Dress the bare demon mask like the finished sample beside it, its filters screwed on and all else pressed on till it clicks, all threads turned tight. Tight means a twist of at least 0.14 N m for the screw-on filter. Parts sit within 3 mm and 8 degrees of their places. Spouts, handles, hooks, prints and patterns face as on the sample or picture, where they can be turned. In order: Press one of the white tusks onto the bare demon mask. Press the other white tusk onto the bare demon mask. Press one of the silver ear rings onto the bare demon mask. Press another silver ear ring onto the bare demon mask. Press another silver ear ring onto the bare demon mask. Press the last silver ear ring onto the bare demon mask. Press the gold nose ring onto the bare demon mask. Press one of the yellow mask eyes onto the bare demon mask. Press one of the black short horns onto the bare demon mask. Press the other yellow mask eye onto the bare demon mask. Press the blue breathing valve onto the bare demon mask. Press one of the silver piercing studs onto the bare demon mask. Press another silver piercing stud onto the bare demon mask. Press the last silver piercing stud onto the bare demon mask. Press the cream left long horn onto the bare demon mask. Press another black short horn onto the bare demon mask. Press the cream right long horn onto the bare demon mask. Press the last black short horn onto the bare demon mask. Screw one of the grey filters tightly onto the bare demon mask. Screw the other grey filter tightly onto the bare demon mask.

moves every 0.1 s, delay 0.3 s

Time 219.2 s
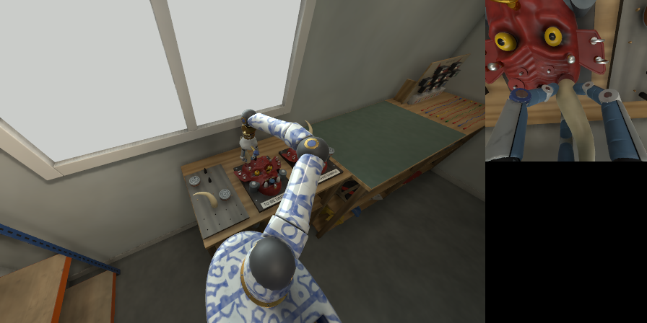C546 R503658408500600500401500515025t500479646i518511646m482510646e552587344

R499508500501499497500
R499508500
R499505500500500499500
R500504500i485490492m515492492
R500504500
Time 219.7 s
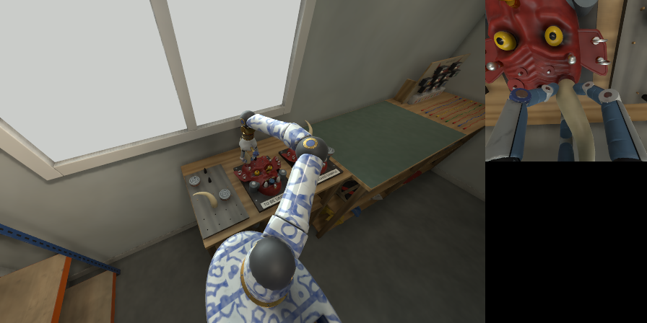C546 R503660408502600501401502515025t500479646i518511646m482510646e551587344

R500504499
R500504499
hold
hold
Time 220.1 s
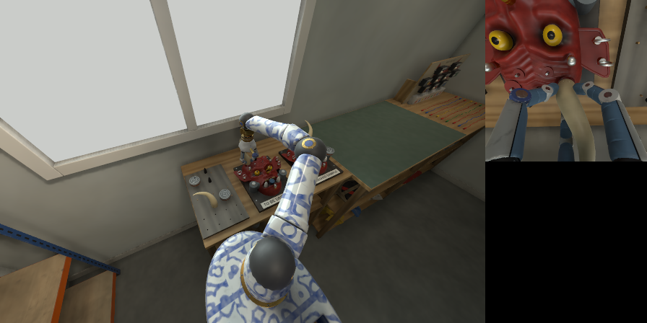C546 R503662408503600500401503515025t500479646i518510646m483510646e551588345

R500500500
hold
Rt500515493i482488489m518490490
R500504500t500523487i472483480m527484481
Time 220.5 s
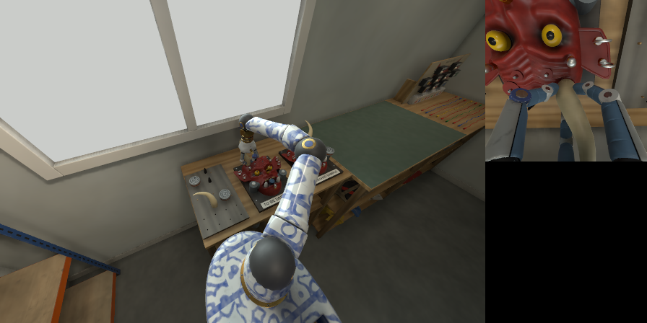C546 R503663408503600501401503515025t500479646i518510646m483510646e551588345

R500507500t500525486i470482478m529483479
R500510500m529483479
R500512500
R500514500m529483479
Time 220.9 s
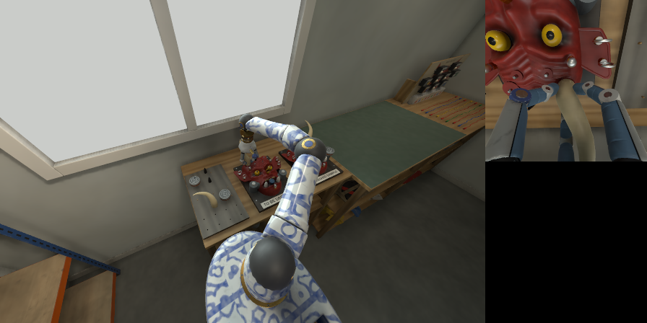C546 R503664408503600501401503515024t500479646i517510645m483510646e551588345

R500515500e499503502
R500515500e499503502
Re500505502
hold
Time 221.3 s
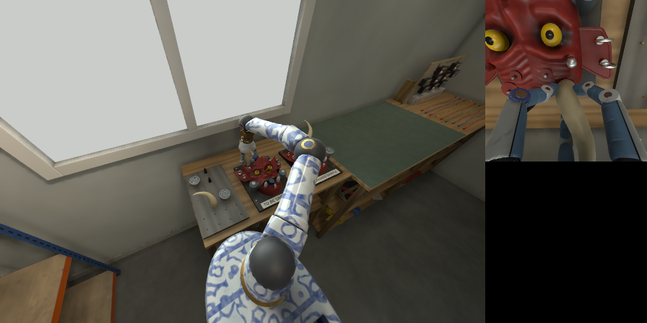C546 R502664409503600501401503514024t500479645i517510645m483509645e551589346

hold
R501510500
R501505500
R500502500
R500500500t500519491i477487486m523487486
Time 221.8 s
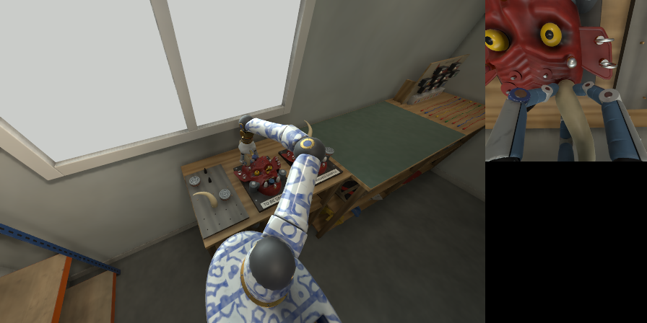C546 R502665409503600501401503514024t500479645i517510644m483509645e550588346

Rt500507497i491495496m508495496
R500500500t500499500i499500500m500499500
Rt500499500i501500500m499500500
Rt500498500i501500500m499501500
Ri501501499m499501499
Rt500495500i504503500m495503500
